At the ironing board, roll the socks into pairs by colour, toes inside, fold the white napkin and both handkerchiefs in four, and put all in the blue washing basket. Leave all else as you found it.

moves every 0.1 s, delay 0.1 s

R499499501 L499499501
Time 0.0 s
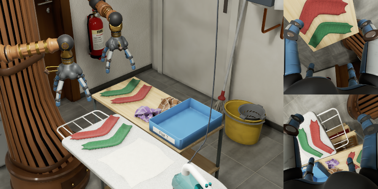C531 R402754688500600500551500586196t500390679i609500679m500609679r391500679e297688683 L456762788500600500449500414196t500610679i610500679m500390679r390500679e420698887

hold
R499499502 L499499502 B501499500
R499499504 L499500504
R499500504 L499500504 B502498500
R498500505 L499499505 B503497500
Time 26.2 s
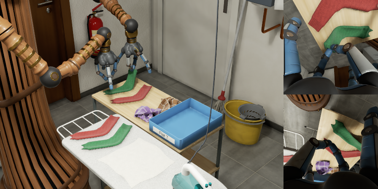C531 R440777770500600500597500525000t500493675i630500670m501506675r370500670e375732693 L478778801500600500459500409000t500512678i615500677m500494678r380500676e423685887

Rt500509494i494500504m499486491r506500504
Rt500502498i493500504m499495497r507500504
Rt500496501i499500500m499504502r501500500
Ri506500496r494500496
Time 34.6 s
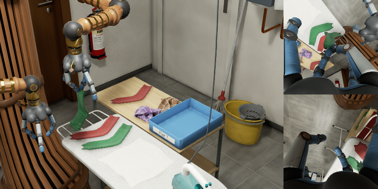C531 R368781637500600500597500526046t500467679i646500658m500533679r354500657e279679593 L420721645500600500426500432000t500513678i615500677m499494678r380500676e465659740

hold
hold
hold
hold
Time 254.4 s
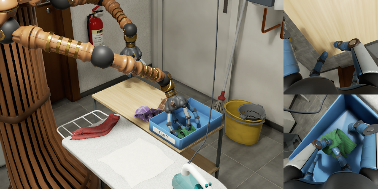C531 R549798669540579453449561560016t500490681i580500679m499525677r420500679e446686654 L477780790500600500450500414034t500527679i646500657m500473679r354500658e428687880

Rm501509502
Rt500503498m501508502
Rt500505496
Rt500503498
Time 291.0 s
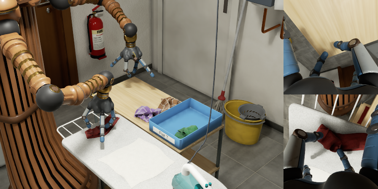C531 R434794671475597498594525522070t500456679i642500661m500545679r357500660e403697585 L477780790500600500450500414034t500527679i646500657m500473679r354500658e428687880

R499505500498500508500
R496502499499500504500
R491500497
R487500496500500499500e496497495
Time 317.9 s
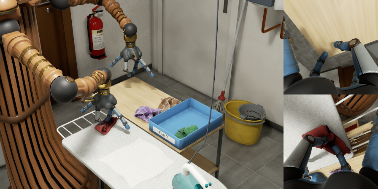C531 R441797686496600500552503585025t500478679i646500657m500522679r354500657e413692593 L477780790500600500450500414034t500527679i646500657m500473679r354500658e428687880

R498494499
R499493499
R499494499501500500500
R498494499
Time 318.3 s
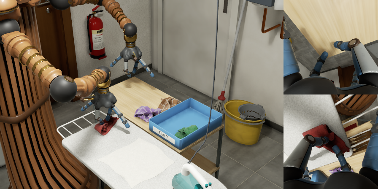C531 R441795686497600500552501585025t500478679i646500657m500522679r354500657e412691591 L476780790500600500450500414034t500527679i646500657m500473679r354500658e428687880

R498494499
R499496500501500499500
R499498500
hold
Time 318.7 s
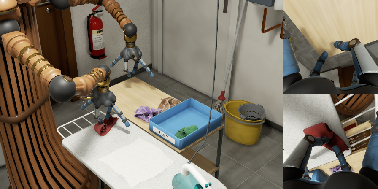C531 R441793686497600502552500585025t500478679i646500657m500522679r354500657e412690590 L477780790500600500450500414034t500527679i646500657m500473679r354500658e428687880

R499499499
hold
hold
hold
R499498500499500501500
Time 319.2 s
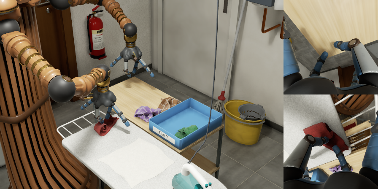C531 R441793685497600502552500585025t500478679i646500657m500522679r354500657e412690590 L477780790500600500450500414034t500527679i646500657m500473679r354500658e428687880

R498497499498500501500
R498497499
R498497499498500501500
R499496498
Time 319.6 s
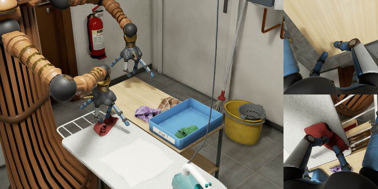C531 R441792685496600499552503585025t500478679i646500657m500522679r354500657e413689591 L477780790500600500450500414034t500527679i646500657m500473679r354500658e428687880

R499496499499500501500e506493503
Re505495503
R499499499499500500500
hold
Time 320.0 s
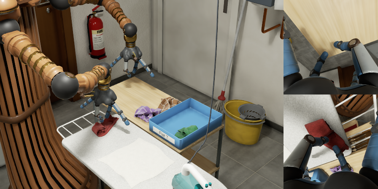C531 R441791685495600498552505585025t500478679i646500657m500522679r354500657e415688592 L477780790500600500450500414034t500527679i646500657m500473679r354500658e428688880

hold
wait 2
R498499498t500497500m500502500
R497498497501500500500
R495497494501501499500m500502500
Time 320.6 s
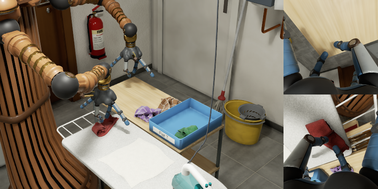C531 R441790684495600498552504585028t500476679i646500657m500523679r354500657e414687591 L477780790500600500450500414034t500527679i646500657m500473679r354500658e428687880

R493497491501502499500
R492497490502502499500
R493497490502502499500
R493499489502503499500
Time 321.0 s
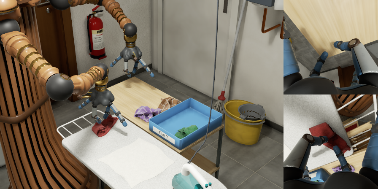C531 R438789680496600500555502584030t500475679i646500657m500524679r354500657e409687586 L476780790500600500450500414034t500527679i646500657m500473679r354500658e428688880

R492501489
R493505491501501499500
R495508495
R497510498501500499500
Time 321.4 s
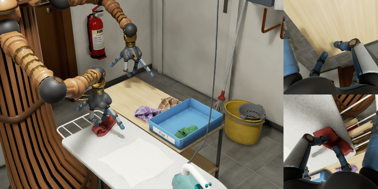C531 R436791677498600502557500582030t500475679i646500657m500524679r354500657e404688583 L476780790500600500450500414034t500527679i646500657m500473679r354500658e428688880

R499511499501500499500
R499511498501500499500
R498510498502500499500
R499507499
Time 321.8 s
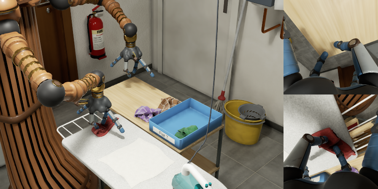C531 R436796677499600504557497582030t500475679i646500657m500524679r354500657e401691582 L477780790500600500450500414034t500527679i646500657m500473679r354500658e428687880

R499504500
R498502500
hold
hold
hold
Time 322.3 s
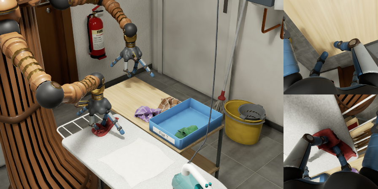C531 R436797677499600505557497582029t500476679i646500657m500524679r354500657e401692582 L477780790500600500450500414034t500527679i646500657m500473679r354500658e428687880

hold
R499501500t500505500m500494500
hold
R499501500t500505500
Rt500505500m500494499
R499502500t500505500m500494500
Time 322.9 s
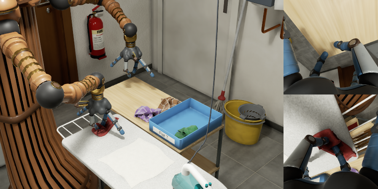C531 R436798677499600504557497582019t500481679i646500657m500519679r354500657e401692582 L477780790500600500450500414034t500527679i646500657m500473679r354500658e428688880

Rt500505500m500494500
Rt500505500m500494500
Rt500499500m500493499
Rm500493499
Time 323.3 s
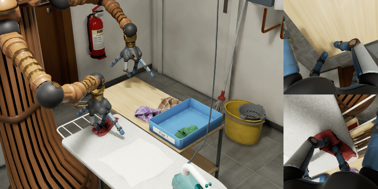C531 R436798677499600504557497582007t500486679i646500657m500513680r354500657e401692582 L477780790500600500450500414034t500527679i646500657m500473679r354500658e428688880

Rm500493500
Rm500493501
Rm500492500
Rt500508496i497500502m500485490r503500503
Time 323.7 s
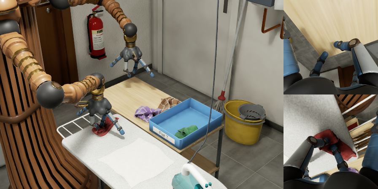C531 R436798677499600505557497582004t500484679i646500657m500508682r354500657e401692582 L477780790500600500450500414034t500527679i646500657m500473679r354500658e428688880

Rt500517490i494500505m500473479r507500506
Rt500524484i492500506m500465469r508500506
Rt500522486i492500506m500464471r508500506
Ri492500506r508500506
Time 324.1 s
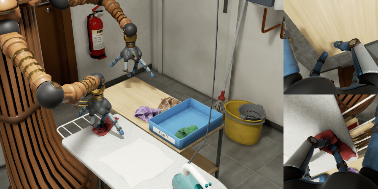C531 R436798677499600505557497582000t500487677i640500662m500506680r361500663e401693582 L477780790500600500450500414034t500527679i646500657m500473679r354500658e428688880

Ri492500506m500464472r508500505
Ri492500505r508500505
Ri492500505r508500505
Ri492500505r508500505
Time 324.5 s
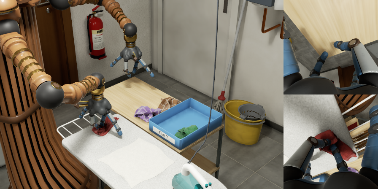C531 R436798677499600505557497582000t500487677i630500669m500506680r370500669e401693582 L477780790500600500450500414034t500527679i646500657m500473679r354500658e428687880

Ri492500505r508500505
Ri491500505r509500504
Ri492500504r508500504
hold
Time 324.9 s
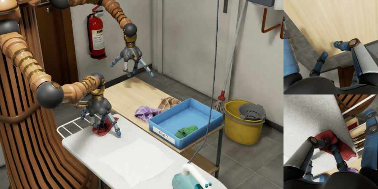C531 R436798677499600505557497582000t500487677i621500675m500506680r381500675e401693582 L477780790500600500450500414034t500527679i646500657m500473679r354500658e428687880

Ri496500502
Ri498500501
hold
R499499499
R499497499500501500500
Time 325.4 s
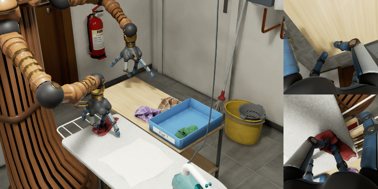C531 R436798677499600505557497582000t500487677i616500677m500506680r384500677e401692582 L477780790500600500450500414034t500527679i646500657m500473679r354500658e428688880

R498495499499501500500
R498493498498501501500e505494501
R498491498498502501500e506492501
R498490498499503501500
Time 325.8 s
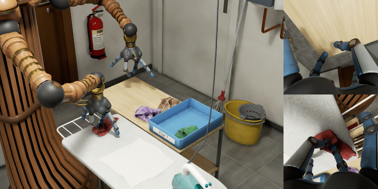C531 R435796676498600503558499581000t500488677i616500677m500506680r384500677e402690582 L477780790500600500450500414034t500527679i646500657m500473679r354500658e428687880

R497490498499503501500
R497490497500504500500
R496490497500504500500
R496491497500504500500
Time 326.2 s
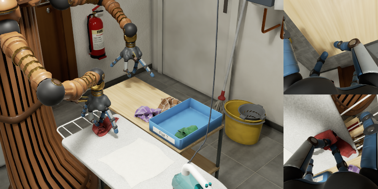C531 R435791676497600502563500578000t500488677i616500677m500506680r384500677e401689581 L477780790500600500450500414034t500527679i646500657m500473679r354500658e428688880

R497492497500504500500
R497493497500504500500
R497495498
R497497499500501500500
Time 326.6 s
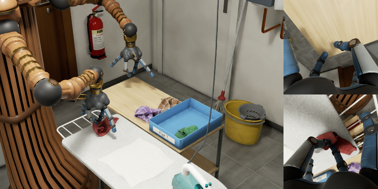C531 R434788675498600502567500574000t500488677i616500677m500506680r384500677e400688580 L477780790500600500450500414034t500527679i646500657m500473679r354500658e428688880

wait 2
R499500499
hold
R499498499
R499495499499500501500
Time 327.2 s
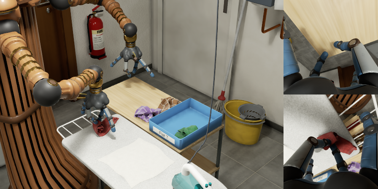C531 R433788674497600502567500574000t500487677i616500677m500506680r384500677e399688579 L477780790500600500450500414034t500527679i646500657m500473679r354500658e428688880

R498493499
R498493499499499501500
R499494499
R499494499499499501500
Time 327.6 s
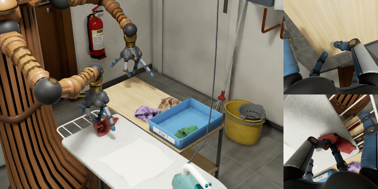C531 R433785674496600501567502575000t500487677i616500677m500506680r384500677e401686580 L477780790500600500450500414034t500527679i646500657m500473679r354500658e428688880

R499495499
R499498499499500500500
hold
hold
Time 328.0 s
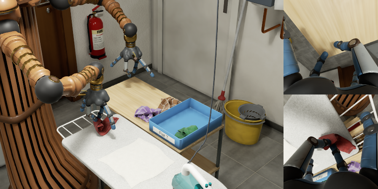C531 R433784674495600499566504575000t500487677i616500677m500506680r384500677e402685580 L477780790500600500450500414034t500527679i646500657m500473679r354500658e428688880

hold
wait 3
R500500500499499500500
R501500501499499501500
R502501503497498503500
